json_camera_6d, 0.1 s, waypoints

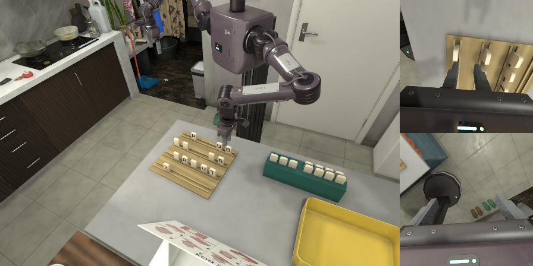R -264 -499 1344, 7 72 69, -55 -55 63, 110. L 133 39 1124, 6 72 69, -50 62 -60, 28. Base. Camera 943, -6 -72 -69
{"right": {"position": [-0.264, -0.499, 1.344], "rotation": [-0.834, 0.421, -0.357, -0.548, -0.553, 0.628], "gripper": 0.110}, "left": {"position": [0.133, 0.039, 1.124], "rotation": [0.863, 0.310, -0.400, -0.502, 0.624, -0.599], "gripper": 0.028}, "base": [0.000, 0.000, 0.000]}

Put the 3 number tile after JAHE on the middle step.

{"right": {"position": [-0.264, -0.499, 1.345], "rotation": [-0.834, 0.420, -0.357, -0.548, -0.553, 0.628], "gripper": 0.110}, "left": {"position": [0.041, 0.030, 1.166], "rotation": [0.880, 0.287, -0.380, -0.471, 0.633, -0.614], "gripper": 0.028}, "base": [0.000, 0.000, 0.000]}
